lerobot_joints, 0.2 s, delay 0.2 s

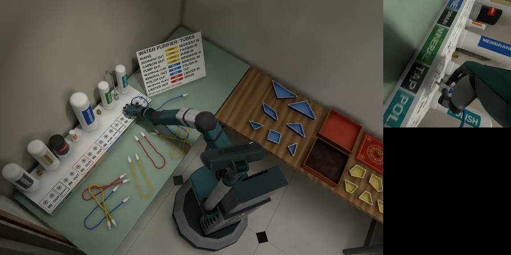R joints -35 33 106 -30 -73, 639 369 79, 90 -8 -43, 9 100 2, 2, tips 19 34 107, 18 57 108, 6 45 63. Torso joints 480. Base. Camera -260 534 1580, 38 -26 -89, -37 -92 11
{"j1.pos": -34.8, "j2.pos": 33.1, "j3.pos": 106.4, "j4.pos": -29.9, "j5.pos": -73.0, "grip.pos": 2, "thumb_x.pos": 18.6, "thumb_y.pos": 33.5, "thumb_z.pos": 106.6, "index_x.pos": 18.4, "index_y.pos": 56.9, "index_z.pos": 108.0, "middle_x.pos": 6.5, "middle_y.pos": 44.9, "middle_z.pos": 62.8, "t1.pos": 480.1, "forward.pos": 0.0, "left.pos": 0.0, "turn_left.pos": 0.0}

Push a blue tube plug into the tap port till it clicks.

{"j1.pos": -34.9, "j2.pos": 33.5, "j3.pos": 106.3, "j4.pos": -29.9, "j5.pos": -73.1, "grip.pos": 0, "thumb_x.pos": 20.7, "thumb_y.pos": 50.3, "thumb_z.pos": 97.8, "index_x.pos": 22.3, "index_y.pos": 40.4, "index_z.pos": 95.8, "middle_x.pos": 6.5, "middle_y.pos": 44.4, "middle_z.pos": 63.5, "t1.pos": 479.9, "forward.pos": 0.0, "left.pos": 0.0, "turn_left.pos": 0.0}
